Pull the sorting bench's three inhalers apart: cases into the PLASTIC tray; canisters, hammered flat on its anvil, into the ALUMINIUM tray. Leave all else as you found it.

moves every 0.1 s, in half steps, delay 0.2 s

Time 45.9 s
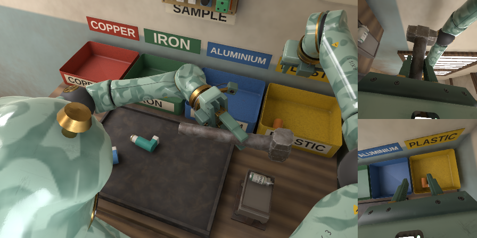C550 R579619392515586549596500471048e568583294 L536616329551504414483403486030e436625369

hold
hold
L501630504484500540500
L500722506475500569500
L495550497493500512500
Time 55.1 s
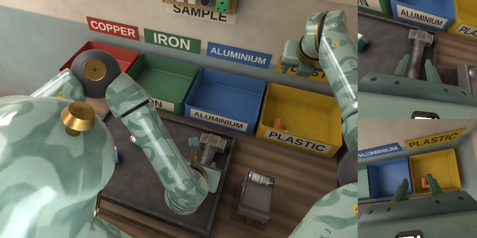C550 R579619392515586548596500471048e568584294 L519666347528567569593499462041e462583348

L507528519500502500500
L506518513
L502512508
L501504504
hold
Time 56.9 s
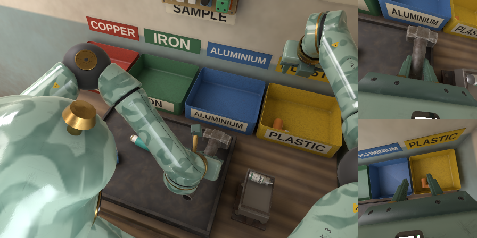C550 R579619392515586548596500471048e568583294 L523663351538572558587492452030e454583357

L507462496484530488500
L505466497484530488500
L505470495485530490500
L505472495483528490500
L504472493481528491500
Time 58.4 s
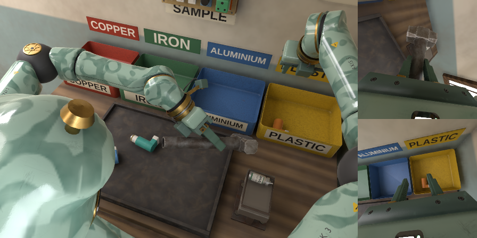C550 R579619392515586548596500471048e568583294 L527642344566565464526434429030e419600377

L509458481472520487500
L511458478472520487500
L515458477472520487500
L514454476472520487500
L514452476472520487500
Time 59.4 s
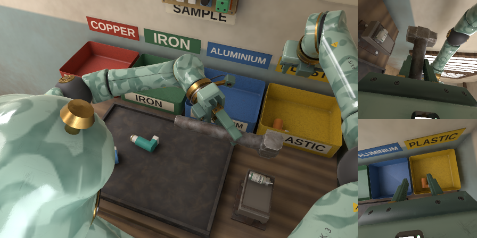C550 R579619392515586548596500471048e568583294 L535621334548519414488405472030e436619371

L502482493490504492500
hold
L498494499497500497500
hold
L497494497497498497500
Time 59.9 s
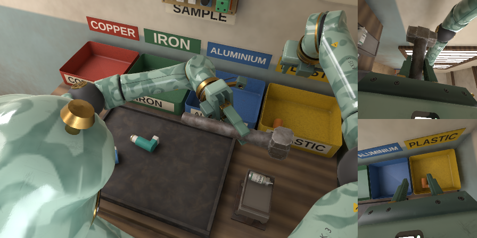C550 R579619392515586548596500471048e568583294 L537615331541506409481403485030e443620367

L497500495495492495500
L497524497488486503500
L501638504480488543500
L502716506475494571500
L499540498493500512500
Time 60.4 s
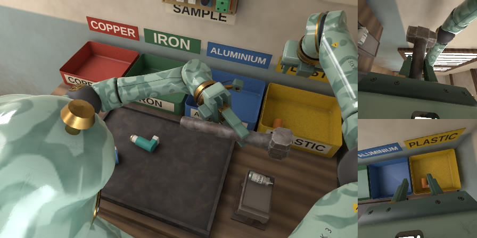C550 R579619392515586548596500471048e568583294 L537618331546503412484402488030e439624368

L497320490518502437500
L491316490519502441500
L490420492
L498490501
hold
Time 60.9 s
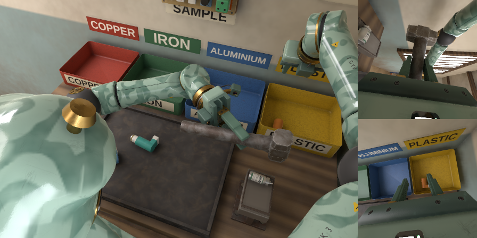C550 R579619392515586548596500471048e568583294 L537616330547502412483402488030e439624368

L498494499498498494500
L493498498505496495500
L492508500512492497500
L488516503520488499500
L485520506527486499500
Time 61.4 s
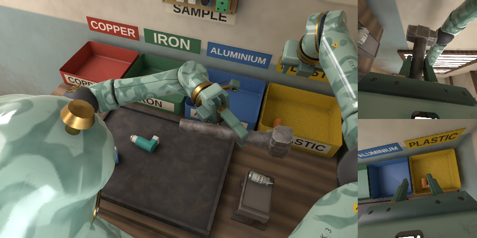C550 R579619392515586548596500471048e568583294 L536616331549504413482403485030e438624369

L481520507531486498500
L482520509531484498500e459468523
L482522511531484498500e458464522
L481522513531484498500e461468517
L481520515531482498500e464468514
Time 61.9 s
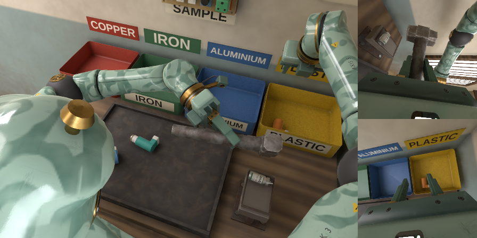C550 R579619392515586548596500471048e568583294 L533624333560528425489410458030e427618374

L482520517529480499500e466464511
L482522519527480499500e469458508
L483522521527480501500e476452504
L485524521528480503500e484444500
L487522520525480502500e491440496
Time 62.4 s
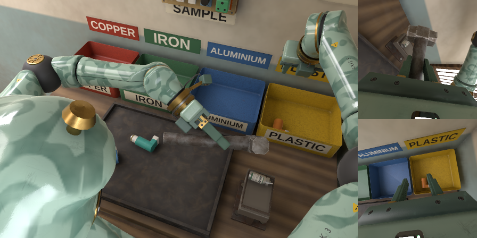C550 R579619392515586548596500471048e568584294 L529632338571549449503426433030e417606378

L489518520521480501500e498446492
L490518517519480503500e506452490
L491518513519480503500e510466491
L495520512517478502500e518482491
L497520511515474502500e519498495
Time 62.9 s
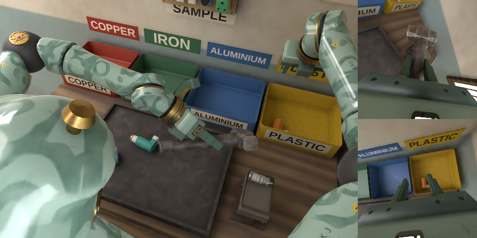C550 R579619392515586548596500471048e568584294 L525640344575562477523444420030e416589377

L496522509518472504500e528506495
L498524509518472504500e535508493
L502522508516470504500e544506488
L499522504516468504500
L499520502516468506500
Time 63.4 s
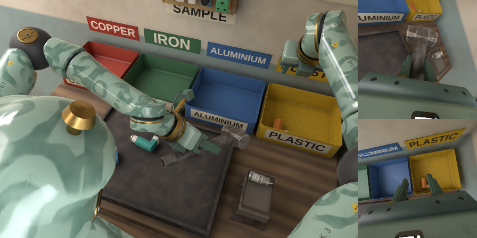C550 R579619392515586548596500471048e568584294 L525648348573568508546460421030e423587375

L499522502516468506500
L499522502516468506500
L496522501517470508500
L494522502517470510500e572486450
L493524504521470509500
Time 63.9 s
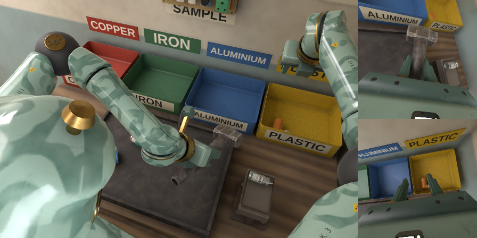C550 R579619392515586548596500471048e568584294 L525656349560570538572474435030e439586368

L489526507523472508500
L488532507523476508500
L486538508521480509500
L488534503516488506500
L492528500511494501500
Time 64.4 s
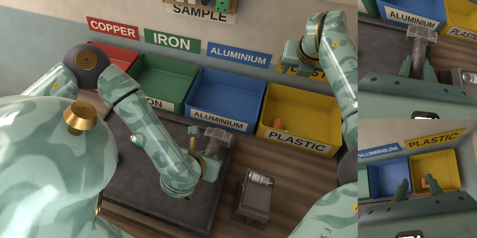C550 R579619392515586548596500471048e568584294 L523665351539567564589493454030e457586355

L496520499506496500500
L498516499507498502510
L498506501
L497500497
hold
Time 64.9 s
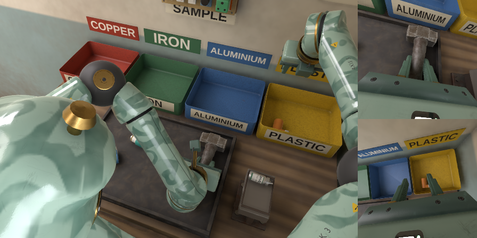C550 R579619392515586548596500471048e568584294 L522673352531563571592500460040e463592351

hold
hold
hold
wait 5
L498482492
L496464485500502500500
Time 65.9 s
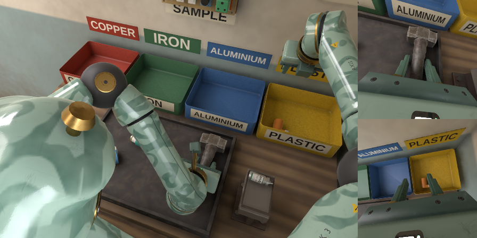C550 R579619392515586548596500471048e568584294 L521673352531562572592500460040e463592350

L502446477499514502500
L509440473499524504500
L519446476498530507500
L524460481497534511500
L529468484497536511500
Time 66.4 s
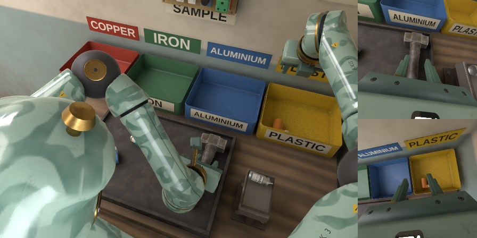C550 R579619392515586548596500471048e568584294 L522663348537563568587501451040e460583350

L531472484496536509500
L533472485496536507500
L533474485496536507500
L533476485496538507500
L531476485495538505500e477494516
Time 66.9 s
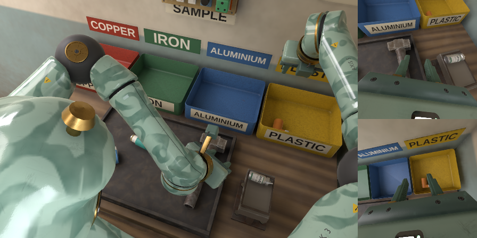C550 R579619392515586548596500471048e568584294 L530654343551569551566507425040e454579355

L529478486495536505500e481496513
L526480487495536505500
L521484486494536508500
L518486489494536508500
L515488486496536507500
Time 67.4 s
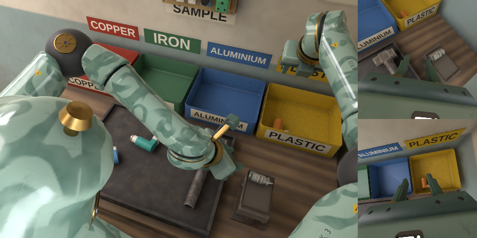C550 R579619392515586548596500471048e568584294 L539649339560575528535507407040e449579359

L511488487496536507500
L510490489496538507500
L508492490497538505500
L507494488497538503500
L507494486497538503500
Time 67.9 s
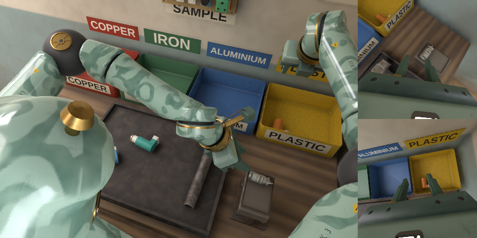C550 R579619392515586548596500471048e568584294 L543645336560580503501503400040e446581362

L509494485499538502500
L509492485499536502500
L507494488499530502500
L504496493500522500500
L501496496
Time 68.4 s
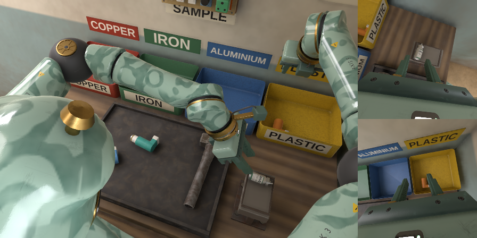C550 R579619392515586548596500471048e568584294 L545644332555582481467500406040e446588364

L499498498500502500500
hold
hold
L503510497
L509524495500500500496
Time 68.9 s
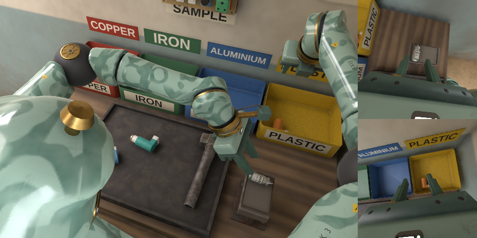C550 R579619392515586548596500471048e568584294 L546643331552582476458500409040e447590364

L517540493
L519548493502500499495
L517542493
L513532494
L507520496
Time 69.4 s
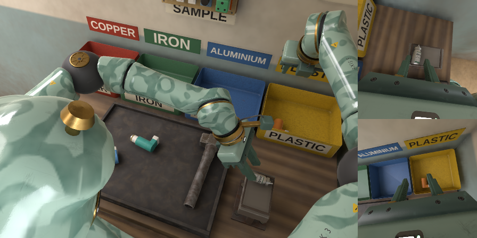C550 R579619392515586548596500471048e568584294 L549651330552582476458500409035e451595363

L503512497
hold
hold
L500498500500500500465
hold
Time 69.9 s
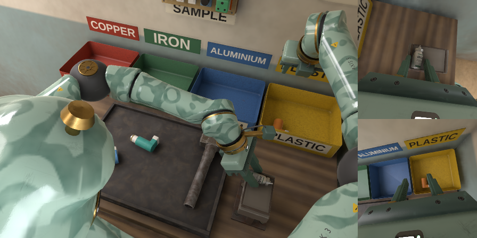C550 R579619392515586548596500471048e568584294 L551657329552582476458500409035e453598361

hold
hold
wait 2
L499490496
L495482491500498500500
L491484473500494500500
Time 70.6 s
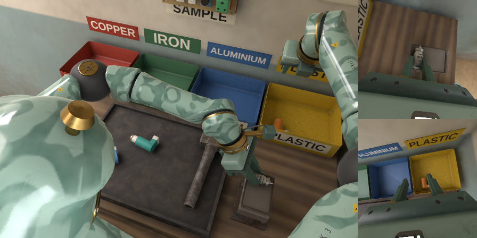C550 R579619392515586548596500471048e568584294 L551656329552582476458500409022e453598361

L486492456500492500500
L487502460500494500500
L491512473500496500500
L494514487
L498508494500500500510
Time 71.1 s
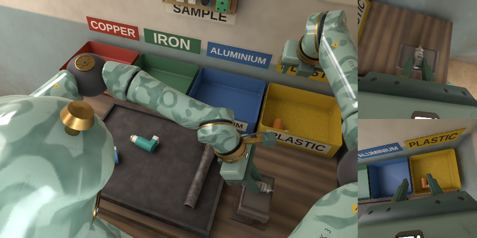C550 R579619392515586548596500471048e568584294 L549654322553582478462500407022e453594360

L499504498
hold
hold
hold
hold
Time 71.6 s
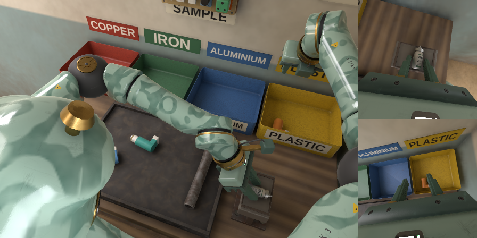C550 R579619392515586548596500471048e568584294 L549657321553582479463500407032e454594360

hold
hold
hold
L498484499500498500500
L496470501500494500500
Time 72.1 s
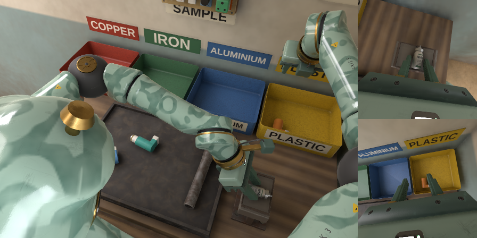C550 R579619392515586548596500471048e568584294 L549657321553582479463500407032e454594360

L491468506501484498500
L483476513501474496503
L475488523503468497500
L470502529503464497500e485464500
L469510531501464496500e483474505
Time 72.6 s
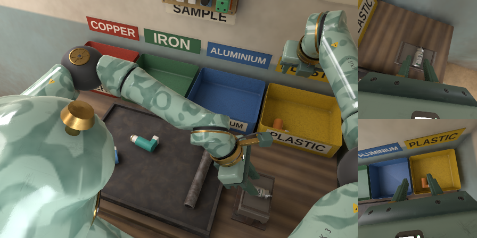C550 R579619392515586548596500471048e568584294 L547651322557581486474501403036e451588361

L468512533500466494503
L469512531502466491500
L472508528501464489500
L475510523501464489500
L477510521502464491500
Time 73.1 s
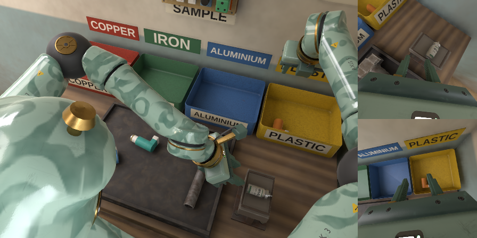C550 R579619392515586548596500471048e568584294 L538653331562578507507503400038e446582363

L480508518502464493500
L481508513503466495503
L480508511503466495500
L480506511503464497500e525488477
L480506510504464499500
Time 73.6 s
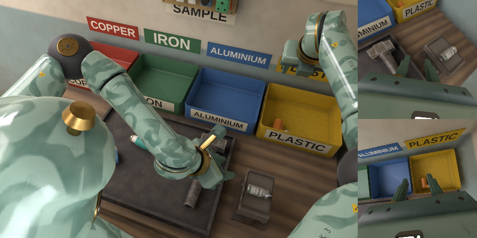C550 R579619392515586548596500471048e568584294 L532656337562573529539503408040e447583362

L480506510504464499500
L480506510501464498500
L477506508501464498503
L477506508503464497500
L476506511503464495500
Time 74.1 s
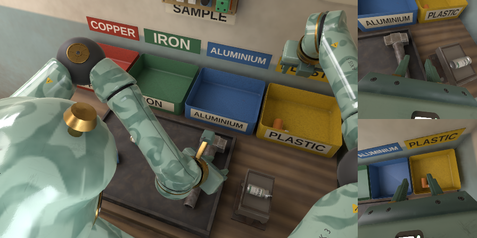C550 R579619392515586548596500471048e569584294 L527658340550570550568504427041e454582356

L474506511501466496500
L472506512501468496500
L478506510501472496500
L485504506501480496500
L490500503
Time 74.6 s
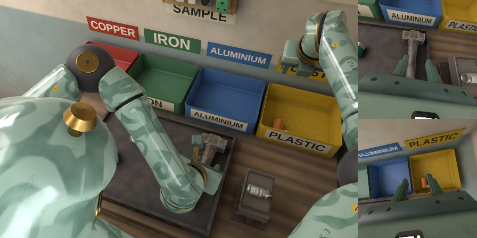C550 R579619392515586548596500471048e569584294 L520660343534567566588501453044e459582351

L496498501500498500500
hold
hold
L499500498
hold
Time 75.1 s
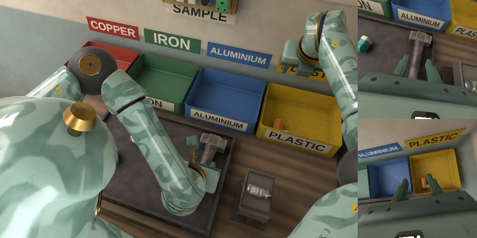C550 R579619392515586548596500471048e569584294 L518660344529567569592500461044e460583350

L499500498
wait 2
L502510506
L505524511500500500497
L507538519
L509548525
L511544524
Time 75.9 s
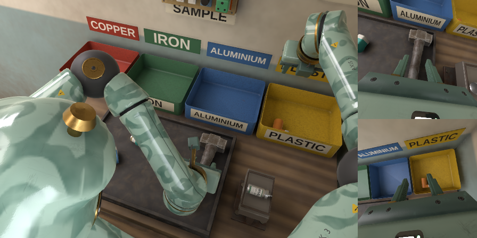C550 R579619392515586548596500471048e569584294 L519664346529567569592500461044e461585351

L510534522
L507522517
L503512510500502500497
L501504504
hold
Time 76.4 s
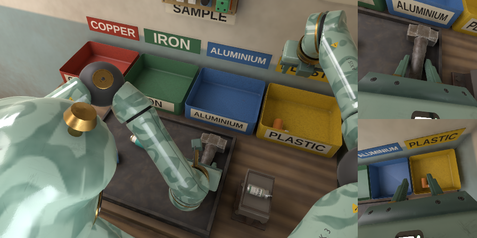C550 R579619392515586548596500471048e569584294 L521674352529567568592500461038e461593353

hold
L500500500500500500462
hold
hold
hold
